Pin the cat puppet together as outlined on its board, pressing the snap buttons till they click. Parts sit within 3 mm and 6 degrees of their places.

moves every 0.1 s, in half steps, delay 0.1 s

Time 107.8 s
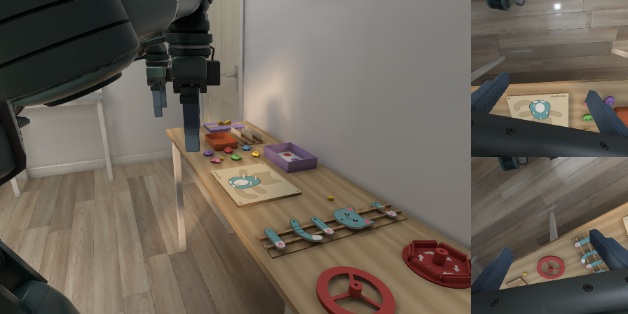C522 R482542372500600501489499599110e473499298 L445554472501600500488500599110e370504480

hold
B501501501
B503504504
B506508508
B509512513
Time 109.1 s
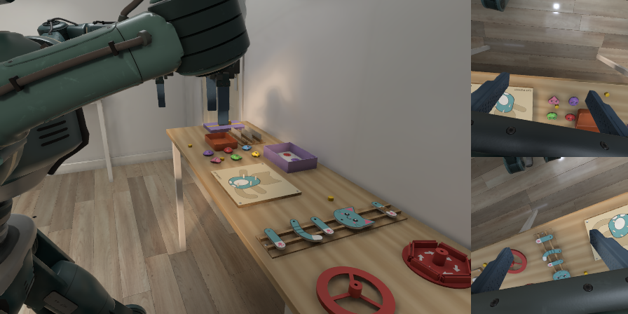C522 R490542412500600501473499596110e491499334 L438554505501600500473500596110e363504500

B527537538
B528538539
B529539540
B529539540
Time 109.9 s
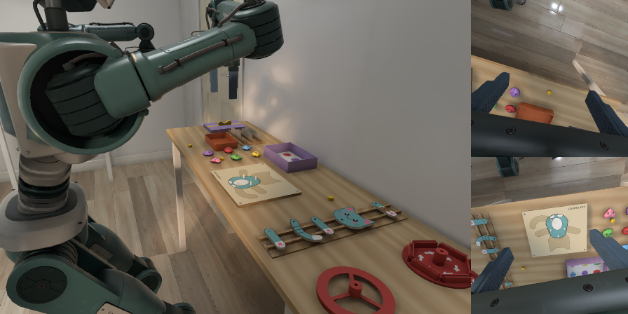C522 R490542474500600500451499587110e509499399 L416554552501600500450500587110e345504529

B524533534
B523530532
B521528529
B519525526
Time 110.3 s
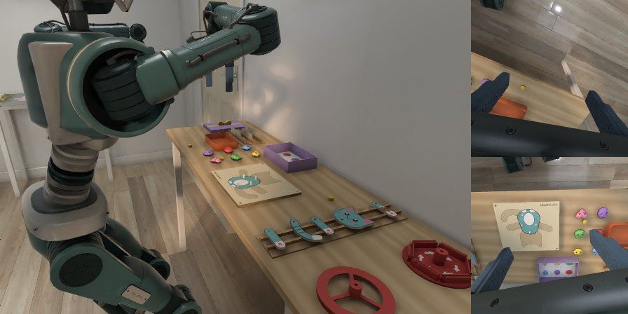C522 R485542501500600500442500581110e512499428 L404554570501600500442500581110e335504540

B516521523
B514518519
B511514515
B508510511
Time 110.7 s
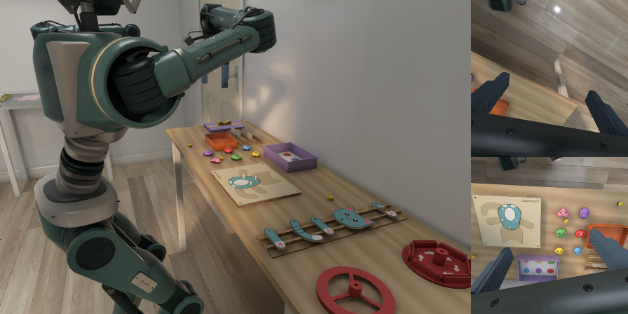C522 R480542517500600500437499577110e512499448 L394554581501600500436500577110e328504547

B505507507
hold
hold
hold
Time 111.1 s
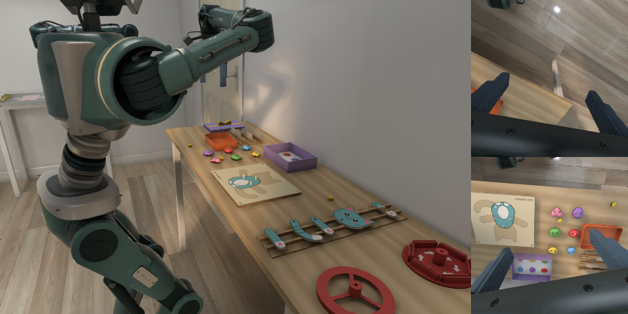C522 R479542521500600500435500576110e512499455 L392554584501600500435500576110e325504549

hold
hold
R510506489500506500476
R523512476500512500500
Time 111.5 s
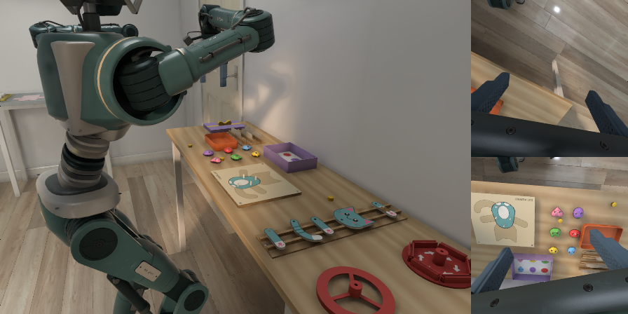C522 R479542520500600500437499577108e513499453 L392554584501600500435500576110e325504549

R538520460500520500500
R549528449500526500500
R561534438500532500500
R568536430500536500500
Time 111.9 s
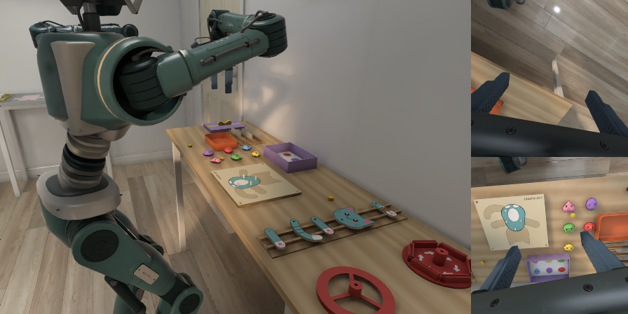C522 R488547512500600501450499586086e519501445 L392554584501600500435500576110e325504549

R569536428500536500500
R567536428498536500500
R567536428498536500500
R568536430500536500500e516516412
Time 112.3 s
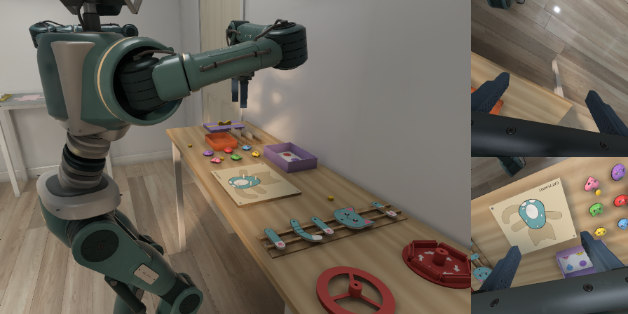C522 R504555496500600501476499597086e527507427 L392554584501600500435500576110e325504549

R569538430500536500500
R569536430500536500500
R568536430500536500500
R568536430500536500500
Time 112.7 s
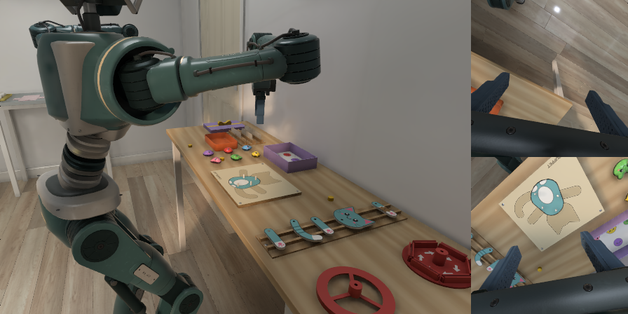C522 R520563480500600501504499600086e530512407 L392554584501600500435500576110e325504549

R568536430498538500500
R569536430498538500500
R569538430500536500500
R569538428500536500500
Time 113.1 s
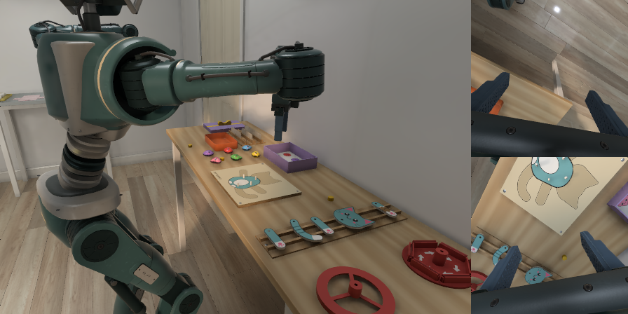C522 R535571465500600501532500595086e529517391 L392554584501600500435500576110e325504549

R568536430500536500500e481508447
R568536430500536498500e481506453
R569534430500536498500
R569536430500536500500
